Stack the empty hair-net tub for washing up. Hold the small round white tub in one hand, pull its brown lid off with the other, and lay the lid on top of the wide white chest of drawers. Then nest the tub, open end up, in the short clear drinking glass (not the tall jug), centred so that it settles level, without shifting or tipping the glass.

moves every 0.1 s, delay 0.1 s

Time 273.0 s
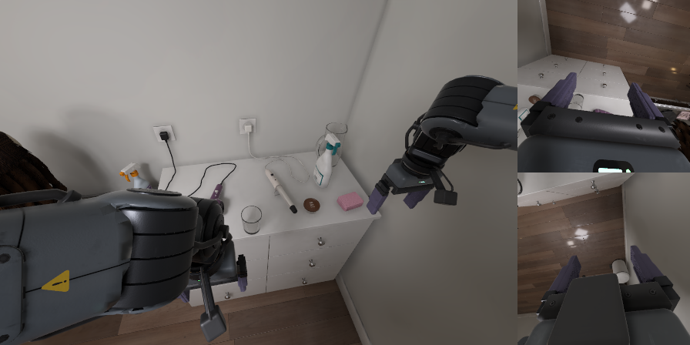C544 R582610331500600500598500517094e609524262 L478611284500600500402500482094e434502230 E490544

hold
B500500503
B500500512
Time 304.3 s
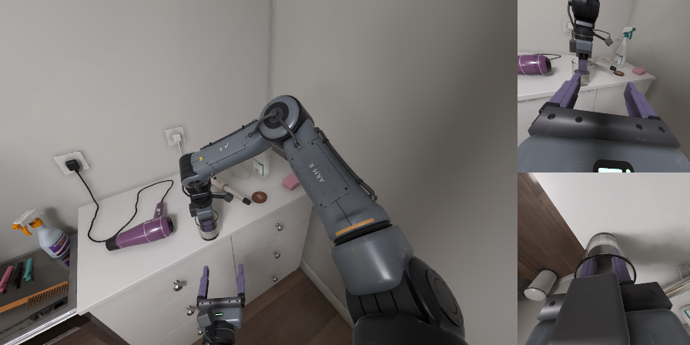C538 R453661373500600500467500595031e513549352 L476638323493500600600500507080e443619190 E426537

R500505500
R500501500
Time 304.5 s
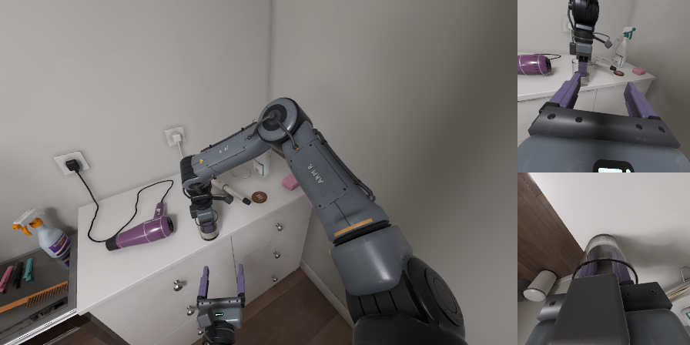C538 R453662373500600500467500595031e513550353 L476638323493500600600500507080e443619190 E426537

hold
R500500500500500500490
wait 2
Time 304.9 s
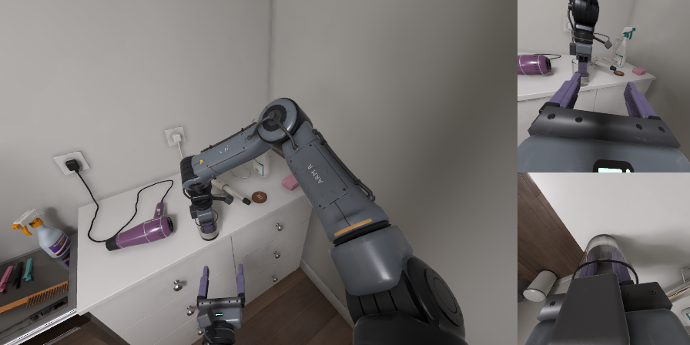C538 R453662373500600500467500595031e513550353 L476638323493500600600500507080e443619190 E426537

R500500500500500500492
hold
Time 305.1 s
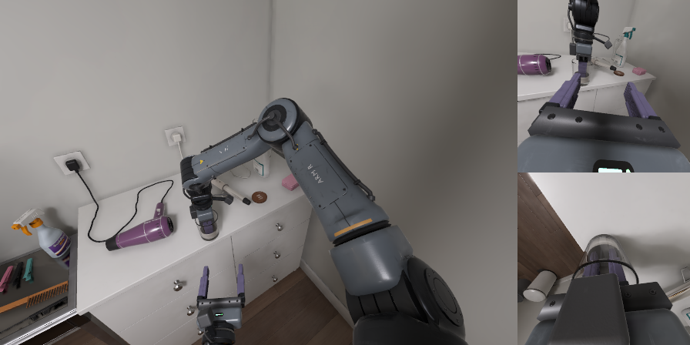C538 R453662373500600500467500595017e513550353 L476638323493500600600500507080e443619190 E426537

R500500500500500500503
hold
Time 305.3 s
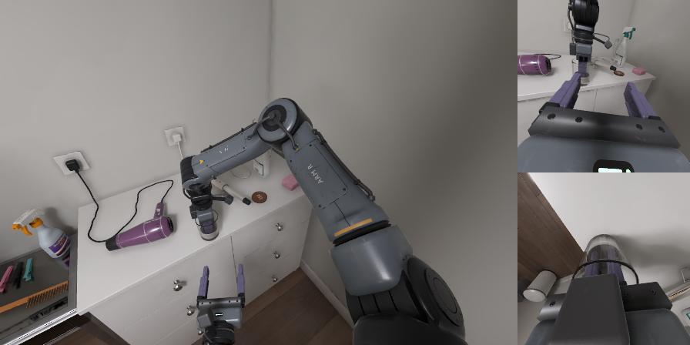C538 R453662373500600500467500595017e513550353 L476638323493500600600500507080e443619190 E426537

hold
hold
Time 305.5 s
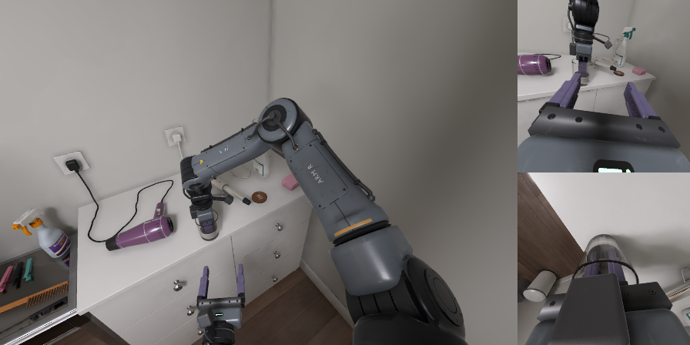C538 R453662373500600500467500595020e513550353 L476638323493500600600500507080e443619190 E426537

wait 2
R500492500
R500483500
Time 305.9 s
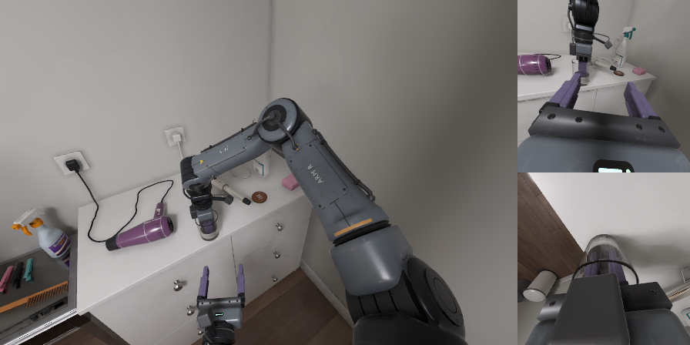C538 R453662373500600500467500595020e513549352 L476638323493500600600500507080e443619190 E426537

R500472501
R500463501
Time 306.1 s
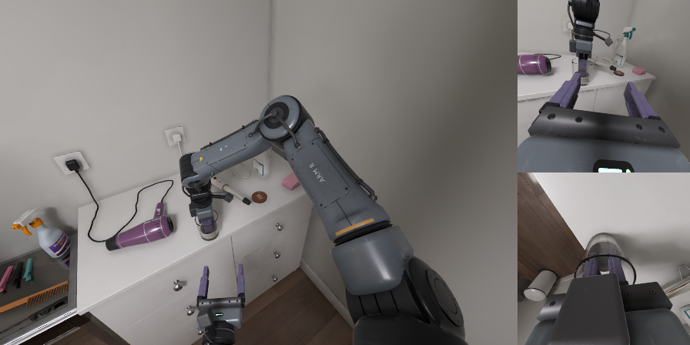C538 R453657373500600501467499595020e515546352 L476638323493500600600500507080e443619190 E426537

R500459500
R500458500500500499540
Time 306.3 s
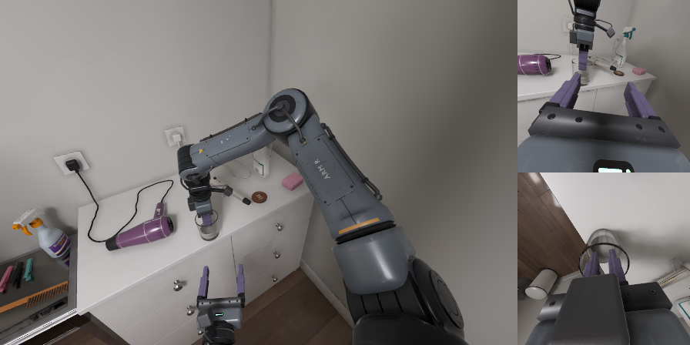C538 R453648373500600501467499595020e518542351 L476638323493500600600500507080e443619190 E426537

R500458500
R499460500
